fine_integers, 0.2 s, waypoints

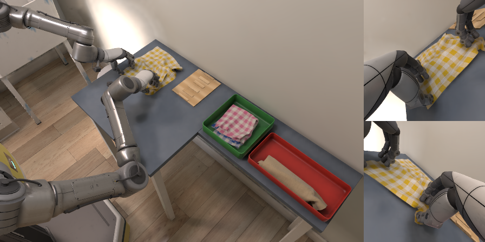R 711 46 21, 25 9 -96, 92 27 27, 25, tips 15 31 133, 24 71 135, 6 73 134, -11 69 132. L 709 210 23, 22 -7 -97, -96 15 -23, 37, tips 14 -23 134, 25 -76 135, 7 -77 135, -11 -77 131. Base. Camera 293 -709 968, 34 45 -83, 73 -68 -7
71112,4587,2116,17771,23840,3401,2518,1536,3061,13320,2405,7105,13458,627,7294,13449,-1089,6895,13162,70853,21002,2294,-19412,22876,-2978,3705,1408,-2325,13405,2507,-7625,13524,653,-7673,13524,-1138,-7733,13123,0,0,0

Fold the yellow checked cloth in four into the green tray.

70826,4072,1895,17158,24363,3435,3162,1438,2570,13419,2513,7516,13568,627,7495,13548,-1089,7404,13161,70750,21082,2004,-19383,22849,-3021,3823,1406,-2263,13513,2507,-7723,13524,650,-7710,13522,-1135,-7766,13120,4,-17,1
